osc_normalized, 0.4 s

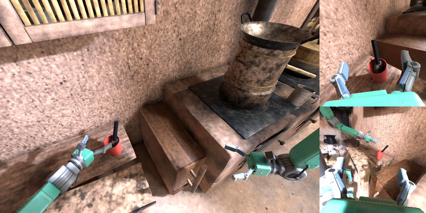R 311 -353 269, 39 92 -7, 91 -40 -12, 116. L 584 167 205, 82 -53 -23, -54 -84 0, 116. Base. Camera 121 -23 829, 69 -18 -70, -25 -97 0

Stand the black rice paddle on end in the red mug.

done
